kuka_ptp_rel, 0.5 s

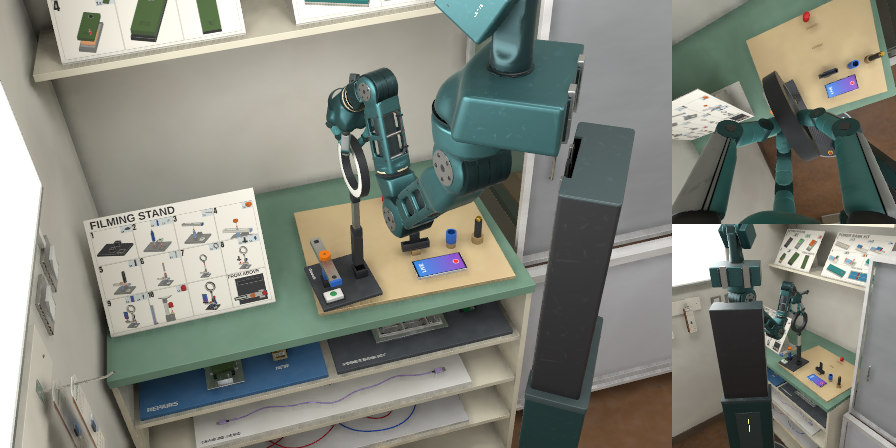R joints 43 34 127 15 -107 161, 430 -306 430, 17 -24 -96, -94 27 -23, 14, tips 0 -10 148, 22 13 153, -9 5 148. Torso joints 830. Base. Camera -135 1002 1375, 33 -70 -64, -93 -37 -7

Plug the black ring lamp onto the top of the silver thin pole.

PTP_REL {A1 -0.83, A2 -0.76, A3 -0.06, A4 -1.56, A5 0.49, A6 -0.29}
GRIP(0.0)
SET_index({index_x -1.0, index_y 0.0, index_z -0.4})
